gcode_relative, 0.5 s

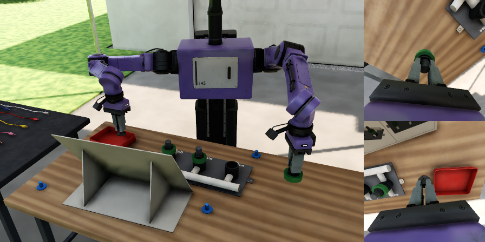R 419 -374 147, 1 1 -100, -34 -94 -1, 11. L 672 250 161, 0 0 -100, -99 -12 0, 23. Base. Camera 1519 24 799, -86 -12 -49, -10 99 -6

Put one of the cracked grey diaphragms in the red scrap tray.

T1 G91 G1 X-89.7 Y-63.6 Z-39.9 A-0.1 B0.1 C6.9 S0.0
T2 G91 G1 X0.0 Y0.0 Z0.0 A0.0 B0.0 C0.0 S11.0
